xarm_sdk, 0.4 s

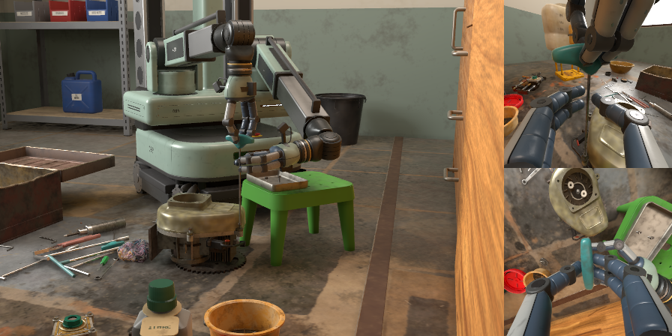R 660 -235 346, 0 0 -100, -42 91 0, 11, tips 0 -15 145, 12 13 147, -12 13 146. L 660 -228 278, -8 -99 -11, -100 8 0, 9, tips 0 14 145, 12 -12 147, -12 -12 147. Camera 1989 -900 585, -87 45 -21, 46 89 0
right.set_servo_cartesian([659.5, -234.7, 345.7, 180.0, 0.1, -155.1])
right.set_gripper_position(71)
right.move_thumb(0.0, -14.9, 145.2)
right.move_index(11.5, 12.7, 146.6)
right.move_middle(-11.5, 12.9, 146.4)
left.set_servo_cartesian([659.9, -228.4, 278.0, 180.0, -83.8, -94.8])
left.set_gripper_position(59)
left.move_thumb(0.0, 13.6, 145.2)
left.move_index(11.5, -12.3, 146.6)
left.move_middle(-11.5, -12.3, 146.9)

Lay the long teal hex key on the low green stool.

right.set_servo_cartesian([660.1, -235.4, 354.2, 180.0, 0.1, -163.3])
right.set_gripper_position(0)
right.move_thumb(0.0, 6.1, 135.0)
right.move_index(11.5, -3.6, 140.0)
right.move_middle(-11.5, -2.3, 140.0)
left.set_servo_cartesian([660.1, -228.5, 286.4, 180.1, -83.8, -94.9])
left.set_gripper_position(62)
left.move_thumb(0.0, 13.8, 145.2)
left.move_index(11.5, -11.8, 146.5)
